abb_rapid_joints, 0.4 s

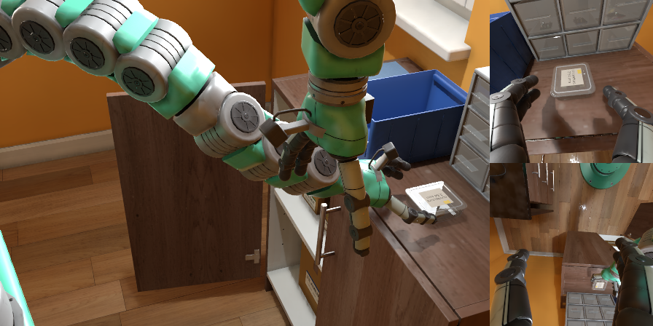R joints 24 4 1 22 -2 26 -110, 488 -419 617, 0 0 -100, 8 100 0, 126, tips 0 -75 146, 12 74 147, -12 74 147. L joints -28 21 -13 17 82 -10 31, 805 -289 404, 88 -18 -45, -27 -95 -16, 97, tips 0 58 145, 12 -57 146, -12 -57 147. Camera 145 -816 1056, 41 69 -60, 86 -51 0
T_ROB_R: MoveAbsJ [24.0,4.4,0.9,21.8,-1.9,26.5,-109.8], vmax, fine, tool0;
T_ROB_R: g_MoveTo 126.1;
T_ROB_R: Set_thumb [0.0,-74.9,145.6];
T_ROB_R: Set_index [11.5,73.6,146.7];
T_ROB_R: Set_middle [-11.5,73.6,146.7];
T_ROB_L: MoveAbsJ [-28.2,21.0,-13.1,17.0,82.2,-9.7,30.6], vmax, fine, tool0;
T_ROB_L: g_MoveTo 97.5;
T_ROB_L: Set_thumb [0.0,57.7,145.5];
T_ROB_L: Set_index [11.5,-57.1,146.5];
T_ROB_L: Set_middle [-11.5,-56.6,146.9];

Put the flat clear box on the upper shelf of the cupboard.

T_ROB_L: MoveAbsJ [-28.5,23.3,-10.9,14.8,81.0,-9.8,25.9], vmax, fine, tool0;
T_ROB_L: g_MoveTo 97.7;
T_ROB_L: Set_thumb [0.0,57.9,145.4];
T_ROB_L: Set_index [11.5,-56.9,147.2];
T_ROB_L: Set_middle [-11.5,-56.9,146.9];
